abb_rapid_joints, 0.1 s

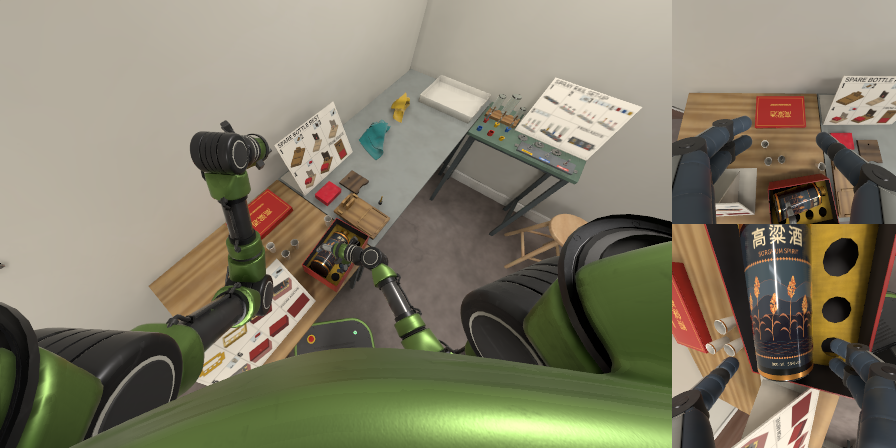R joints -13 -19 101 62 -43 114, 404 -27 916, 17 41 -90, -61 -67 -42, 99, tips 0 -59 146, 12 58 147, -12 57 147. L joints -10 20 132 7 -101 129, 576 178 1297, 45 35 -82, 61 -80 0, 70, tips 0 44 145, 12 -43 146, -12 -42 147. Torso joints 796. Base. Camera 97 -9 1783, 47 -6 -88, -13 -99 0
T_ROB_R: MoveAbsJ [-13.1,-19.2,101.3,62.2,-42.8,114.0], vmax, fine, tool0;
T_ROB_R: g_MoveTo 99.4;
T_ROB_R: Set_thumb [0.0,-58.8,145.5];
T_ROB_R: Set_index [11.5,57.9,146.6];
T_ROB_R: Set_middle [-11.5,57.4,147.0];
T_ROB_L: MoveAbsJ [-10.3,19.5,132.4,6.5,-101.2,128.8], vmax, fine, tool0;
T_ROB_L: g_MoveTo 69.6;
T_ROB_L: Set_thumb [0.0,44.0,145.4];
T_ROB_L: Set_index [11.5,-43.0,146.5];
T_ROB_L: Set_middle [-11.5,-42.4,146.7];
Set_torso [795.5];
Set_base [0.0,0.0,0.0];

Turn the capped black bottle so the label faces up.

T_ROB_R: MoveAbsJ [-9.5,-19.6,98.6,72.2,-46.4,106.6], vmax, fine, tool0;
T_ROB_R: g_MoveTo 99.6;
T_ROB_R: Set_thumb [0.0,-58.9,145.2];
T_ROB_R: Set_index [11.5,58.5,146.2];
T_ROB_R: Set_middle [-11.5,57.8,146.9];
T_ROB_L: g_MoveTo 70.4;
T_ROB_L: Set_thumb [0.0,44.0,145.3];
T_ROB_L: Set_index [11.5,-43.1,146.4];
T_ROB_L: Set_middle [-11.5,-42.8,146.8];
Set_base [0.0,-0.1,0.0];
